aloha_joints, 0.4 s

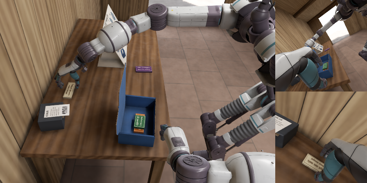R joints 113 13 -103 50 63 -48 54, 1034 -45 821, 3 -1 -100, 100 -2 3, 64, tips 21 16 153, 30 100 155, 6 101 155. L joints 94 92 -72 100 149 -71 -86, 543 467 994, 3 -37 -93, -16 91 -37, 54, tips 21 -21 154, 30 -95 155, 6 -95 155. Torso joints 412. Base. Camera 714 922 1673, -6 -74 -67, -100 2 7
[1.643, 1.600, -1.265, 1.752, 2.600, -1.246, -1.495, 0.45, 0.021, -0.021, 0.154, 0.030, -0.095, 0.155, 0.006, -0.095, 0.155, 1.967, 0.230, -1.797, 0.864, 1.097, -0.830, 0.936, 0.54, 0.021, 0.016, 0.153, 0.030, 0.100, 0.155, 0.006, 0.101, 0.155, 0.412, 0.000, 0.000, 0.000]

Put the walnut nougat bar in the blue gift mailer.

[1.643, 1.600, -1.265, 1.751, 2.601, -1.247, -1.495, 0.45, 0.021, -0.021, 0.153, 0.030, -0.095, 0.155, 0.006, -0.095, 0.155, 1.939, 0.217, -1.798, 0.834, 1.080, -0.805, 0.938, 0.54, 0.021, 0.015, 0.153, 0.030, 0.100, 0.155, 0.006, 0.101, 0.154, 0.412, 0.000, 0.000, 0.000]
